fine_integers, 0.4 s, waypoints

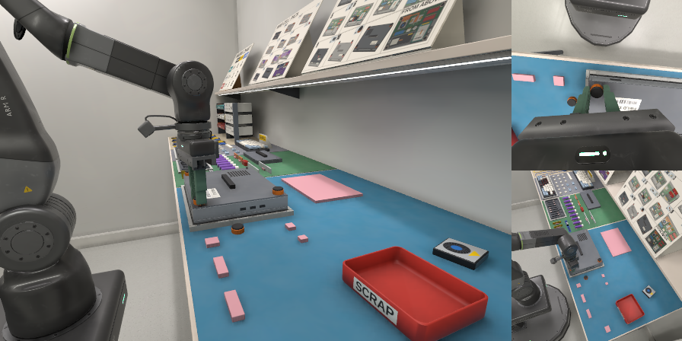R 360 -16 66, -1 0 -100, -20 98 0, 24. Base. Camera 322 -582 256, 27 93 -24, 96 -29 -3
36015,-1582,6561,3215,-31161,19,2425,0,0,0

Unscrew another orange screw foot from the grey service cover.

36307,-1455,6514,17598,-26068,-4,2015,0,10,2
